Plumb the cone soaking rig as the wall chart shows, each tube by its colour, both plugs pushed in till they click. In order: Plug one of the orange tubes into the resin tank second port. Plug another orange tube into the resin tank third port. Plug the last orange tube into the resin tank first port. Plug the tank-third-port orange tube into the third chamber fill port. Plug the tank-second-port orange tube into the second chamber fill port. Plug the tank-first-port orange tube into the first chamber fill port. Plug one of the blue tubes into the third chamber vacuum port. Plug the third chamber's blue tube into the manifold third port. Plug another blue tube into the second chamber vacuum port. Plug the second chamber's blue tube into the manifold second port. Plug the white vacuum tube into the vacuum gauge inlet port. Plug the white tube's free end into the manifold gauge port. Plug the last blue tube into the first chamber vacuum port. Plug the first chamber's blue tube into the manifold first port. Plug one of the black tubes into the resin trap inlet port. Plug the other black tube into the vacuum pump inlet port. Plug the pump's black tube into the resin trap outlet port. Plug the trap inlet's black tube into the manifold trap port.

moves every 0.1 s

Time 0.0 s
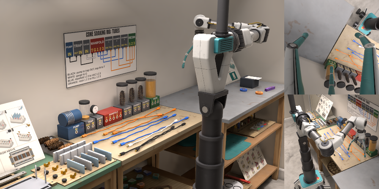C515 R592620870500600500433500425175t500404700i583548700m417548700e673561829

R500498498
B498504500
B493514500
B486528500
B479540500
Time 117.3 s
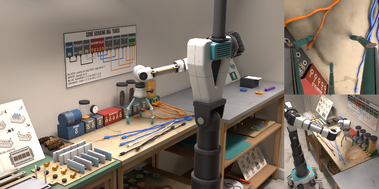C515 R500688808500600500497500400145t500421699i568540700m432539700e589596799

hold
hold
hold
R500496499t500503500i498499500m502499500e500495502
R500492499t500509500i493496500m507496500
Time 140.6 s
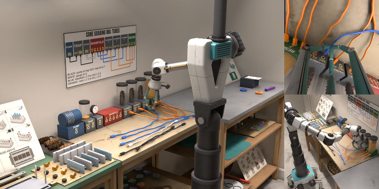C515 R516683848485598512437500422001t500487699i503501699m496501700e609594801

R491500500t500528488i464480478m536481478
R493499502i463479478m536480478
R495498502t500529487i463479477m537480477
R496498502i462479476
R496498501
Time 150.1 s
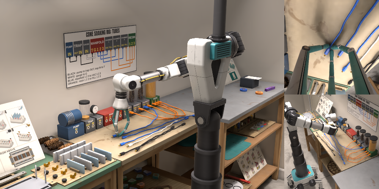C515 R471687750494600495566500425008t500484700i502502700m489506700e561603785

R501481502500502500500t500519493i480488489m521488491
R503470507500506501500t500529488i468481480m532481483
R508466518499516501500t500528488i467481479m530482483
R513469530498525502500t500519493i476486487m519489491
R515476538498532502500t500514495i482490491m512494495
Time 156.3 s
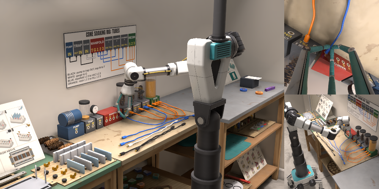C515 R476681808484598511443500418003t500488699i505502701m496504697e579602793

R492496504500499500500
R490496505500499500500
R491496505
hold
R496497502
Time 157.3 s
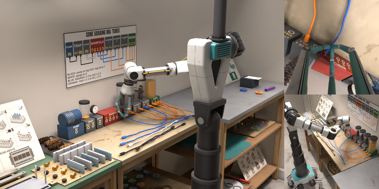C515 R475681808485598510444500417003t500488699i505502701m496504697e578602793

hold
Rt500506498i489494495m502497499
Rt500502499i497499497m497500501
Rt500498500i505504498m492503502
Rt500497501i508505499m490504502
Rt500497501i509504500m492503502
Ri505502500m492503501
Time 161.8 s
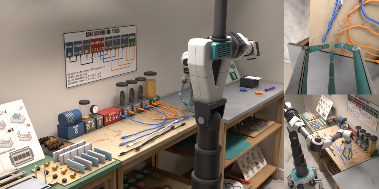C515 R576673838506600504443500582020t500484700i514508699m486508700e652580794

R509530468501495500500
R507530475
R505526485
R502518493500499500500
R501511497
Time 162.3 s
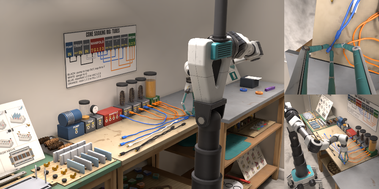C515 R579684829506600505439500579020t500484700i514508699m486508700e655581792

R500505498
hold
hold
hold
R499500498t500504500i498499500m502498500
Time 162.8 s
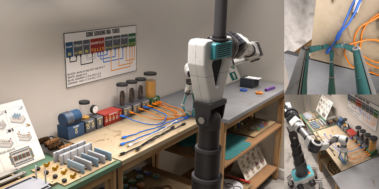C515 R579687829506600505439500579020t500484700i514508699m486508700e654582792

R498501497t500506500i496498500m504497500
R498501497t500506500m504497500
R498501497t500500499i496498500m500500499
Ri496498500
Ri496498500
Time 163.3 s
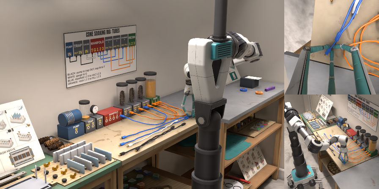C515 R579687828506600505439500579013t500487699i509505699m487508699e654583792

Ri496498500
Ri496498500m499500500
Ri496498500
R500497499i496497500
R500494499i496497500
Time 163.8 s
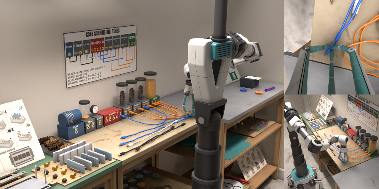C515 R579687828506600505439500579010t500487699i503502700m486508699e654583792

R500489499i496497500
R496479498500498500500t500506498i492495496m507496498
R488469497500495499500t500518493i479488488m521488491
R469465495501487499500t500528488i467481479m533481483e484503508
R451469494502479498500t500528488i466480478m531482483e470514512
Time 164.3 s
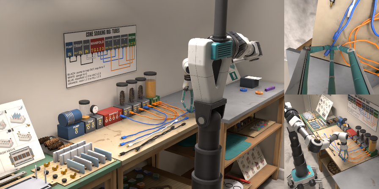C515 R575679828506600506434500575000t500491697i500500699m494504696e653582793

R440477493502472498500t500519493i474485485m520487490
R440484493502467498500t500510497i483490492m510493497
R445491493503465498500t500494503i501501501m497500504
R451495493503464499500t500495502m498500503
R455497494503463499500m501498501
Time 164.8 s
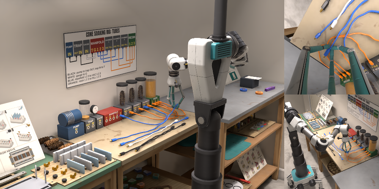C515 R552673826505599511409500541004t500487699i501501700m492506699e636591798

R459499495502462500500m505497500
R461500495502462500500
R463502495502462500500m505497500
R464502494502462501500m507496499
R465502495502463501500
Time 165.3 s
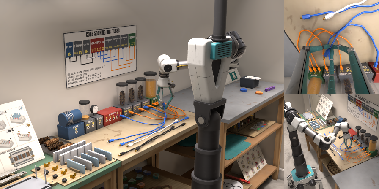C515 R534673825498599515401501486004t500486700i503500700m494504701e625595799

R466503496502463501500t500502500i496499499m505497498
R465503497502462501500t500513496i482492492m518489491e481500503
R461506501502463502500t500524490i469484483m531482482
R458510505502465502500t500530486i461480475m539478475
R460515512502474501500t500521492i469485483m530484483
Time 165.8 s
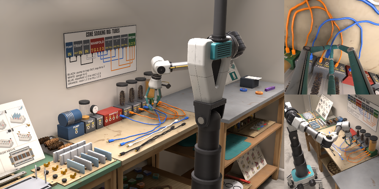C515 R517675824488598514424500435000t500490698i503499700m497501700e615596800

R464517515501484501500t500511496i479491490m520490490
R473514515i478490490m521489490
R483510511t500515494i474488487m525487487
R491505506t500514496i476490489m523488489
R496502502t500511497i480492491m519490491
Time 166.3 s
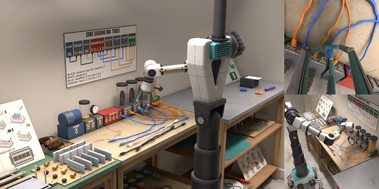C515 R504682830485598512437500422000t500490698i503499700m497501700e604599799

R498500500
Rt500511496
hold
hold
R499502500499501497500
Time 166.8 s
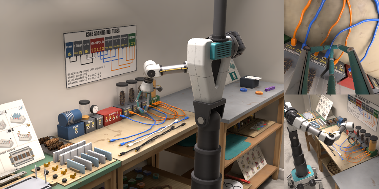C515 R504682831485598512437500422000t500490698i503499700m496502700e603599799

R497505500496502495500
R494508501494504493500
R493510501493505492500
R495508500494504493500
R497505499496503494500
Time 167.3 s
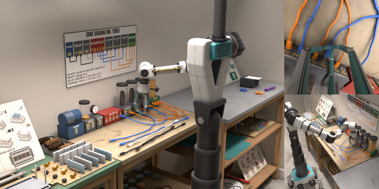C515 R502687831495600504433500425000t500490698i503499700m496502700e592600798

hold
hold
R500499499
hold
hold
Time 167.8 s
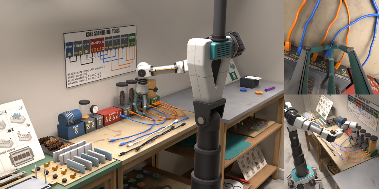C515 R502687831498600503432501426000t500490698i503499700m496502700e589600797

hold
R497498500
R495498501
R493498502
R494498503
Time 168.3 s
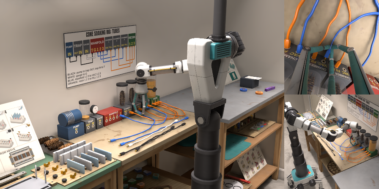C515 R500687832498600503432501426000t500490698i503499700m496502700e588600797

R495498503
R496498502
R496498501
R497498501
R499496500503500503500
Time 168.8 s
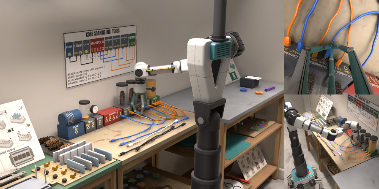C515 R499687833498600503432501426000t500490698i503499700m496502700e585600796

R501493499505500506500t500513495i478490489m521488489
R501490498507500508500t500516494i474488487m525486487
R501489498508500509500t500519492i471486484m528484484
R499489497508500509500t500499501i496501499m504499499
R499490498508500509500t500508497i484494493m516492492
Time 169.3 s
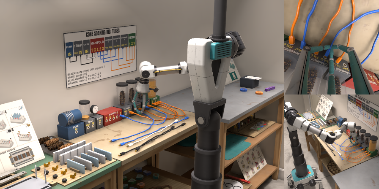C515 R499684833487598513432500427001t500488699i504499700m496502700e595601798

R497492500506500506500t500519492i471486484m529484484
R495495502t500529487i461481476m538478476
hold
hold
hold
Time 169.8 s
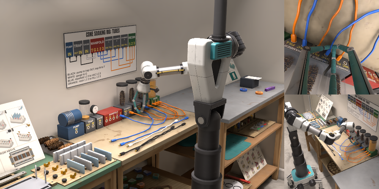C515 R498683834483597516432501427002t500490698i503497699m506507698e598601798

hold
R494497502
R491497504
R488496506
R487496506e489496501
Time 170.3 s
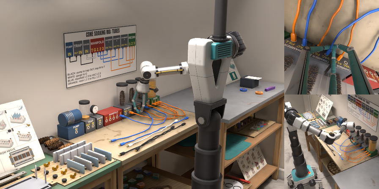C515 R497683835484597516432501427004t500490698i504496699m507505698e597601798

R488495505
R491494502
R497494498
R503494494
R504495493
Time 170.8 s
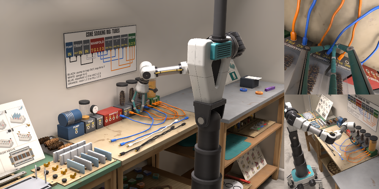C515 R496684836483597517432501427005t500490698i504495699m508505697e596601798

R504496493
hold
hold
Rt500527488
Rm525475480
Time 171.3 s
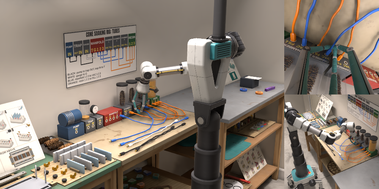C515 R497684834483597517432501427007t500490698i500496698m513508696e598601798

Ri464484478
hold
hold
hold
R499495500
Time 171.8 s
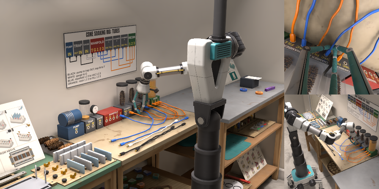C515 R498684834483597516432501427008t500490698i497496697m514507696e598601798

hold
hold
R500496499500499501500
R501498499500497500500
R501498500500496500500
R499496501501496500500i472485481
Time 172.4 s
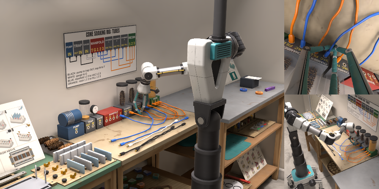C515 R499685833483597515434500425012t500491697i491494694m515506695e599601798

R496494504i475486483
R494493505
R492493506501499501500
R490492507
R490490507
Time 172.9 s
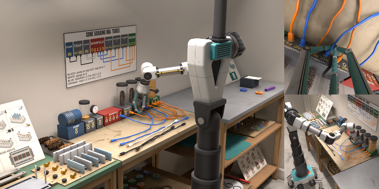C515 R497685834483597515436501423012t500491697i491494694m516506694e597601798

R491489506
R492488504
R492489504
R492490504
R492491504t500524490i478488486m514477486
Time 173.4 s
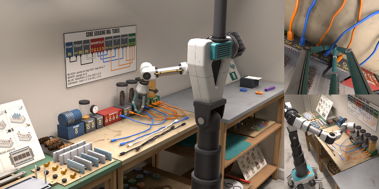C515 R497685834483597515436501423012t500491697i491494694m516506694e596601798

R493492504t500523491m514477487
R494492505t500527489i474486483m518475483
R495492506
R496491506
R497489506m518474483
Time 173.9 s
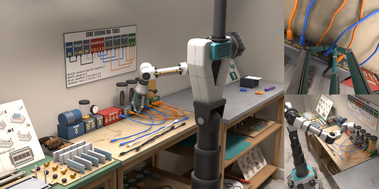C515 R496686835483597515436500423011t500492697i491495694m516506695e596601798

R496488506
R496487505
R495487505
R494488504
R495489504
R498490503
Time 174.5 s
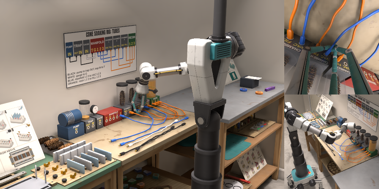C515 R496685835483597515436500423011t500492697i491495695m516507695e596601798

R501491501
R502491500
R502491500
R502491501i475485483
Rm519474483
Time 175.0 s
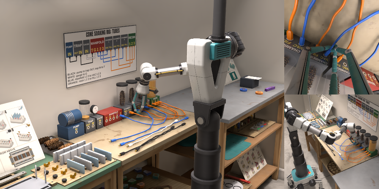C515 R497686835482597515436500423012t500493697i488495694m516506694e597601798

Rt500525489
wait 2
Rt500510497i497497497m503492496
Rt500496502i514507505m486502504
Rt500489502i520510505m480505504
Rt500485502i527513505m478505504
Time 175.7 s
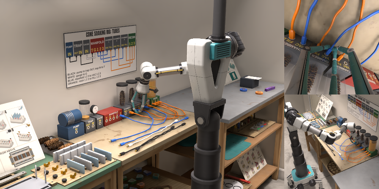C515 R496684836482597516436500423007t500486699i502502698m500513699e597601798

Ri525512503m486502501
Rt500497500i510505501m490499501
R500499498499499499500t500502500i500499500m490498501
R501498497499498499500t500504500i496498500m489497502
R503498497498496498500t500504500i497499500m488497502
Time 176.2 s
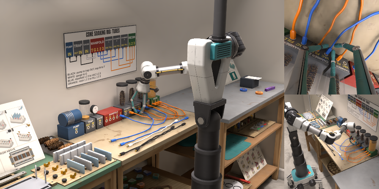C515 R497684835482597515437501422020t500482700i515508700m491511699e598600798

R504497497498494498500t500503500m488496502
R504496497498494498500m489495501
R503496497498496498500
R502497497
R501498498499499499500m498500500
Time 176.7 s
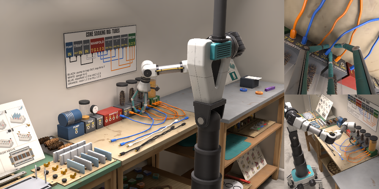C515 R499683834484598511443500418023t500484700i514508700m480506700e598599799

Rm500500499
Rm502501500
R500498498m503501500
Rm503501500
Rm504501500
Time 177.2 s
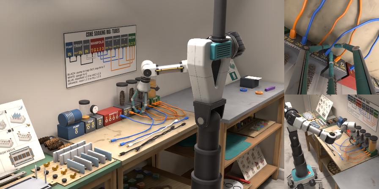C515 R499683834484598511443500418021t500484700i514508700m483507700e598599799

hold
Rt500503500i497498500m503500500
R501498499t500505500i495497500m505497500
R501497500t500505500m505497500
Rt500505500i495497500m505497500
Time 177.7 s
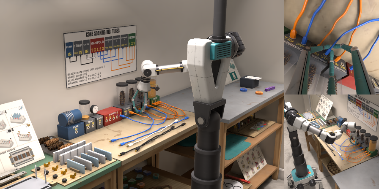C515 R499683834484598511443500418011t500488700i510506700m489507700e598599799

R500497500t500501500i495497500m506496499
Ri495497500m506496499
Rt500500499i494497499m507495498
Ri495497499m506495499
Ri495497499m506495499
R500498499i495497500m506495499
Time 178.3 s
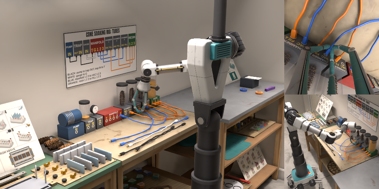C515 R499682834484598511443500418005t500487700i504502700m493505701e598599799

Rt500501500m507495499
R499497499m508495498
Rt500512496i484492492m517489492
R500498499t500524490i470484483m530482483
Rt500533485i460479474m540476474
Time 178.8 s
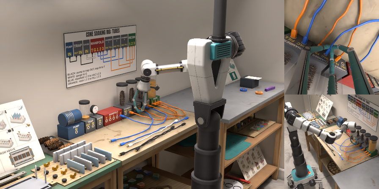C515 R499682834484598511443500418000t500489699i503500700m497503701e598599799

R500498499i461479475
Rt500530487
hold
R499498498
R500498497501502500500
